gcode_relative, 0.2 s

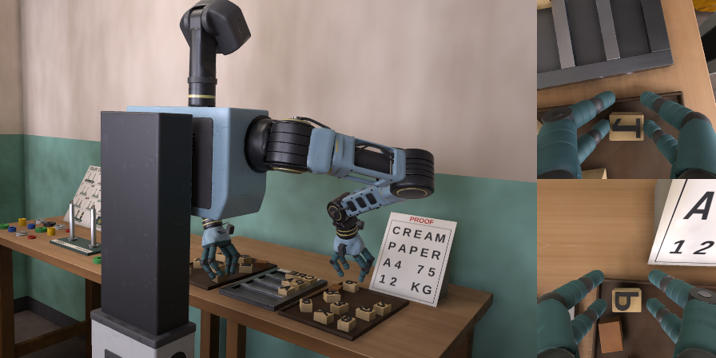R 519 -168 57, 41 1 -91, 2 -100 0, 47, tips 19 -32 131, 19 31 131, -19 31 131, -19 -31 131. L 304 149 35, -8 -40 -91, -98 19 0, 25, tips 19 22 130, 19 -20 130, -19 -26 131, -19 26 131. Base. Camera -718 -772 484, 79 60 -12, 60 -80 4

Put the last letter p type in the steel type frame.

T1 G91 G1 X0.0 Y0.0 Z0.0 A0.0 B0.0 C0.0 S47.0
T2 G91 G1 X0.0 Y-0.7 Z1.5 A0.0 B0.0 C0.0 S34.6
T2 M100 (thumb) 0.0 4.5 1.8
T2 M100 (index) 0.0 -7.0 1.9
T2 M100 (middle) 0.0 -6.7 2.0
T2 M100 (ring) 0.0 6.6 2.0
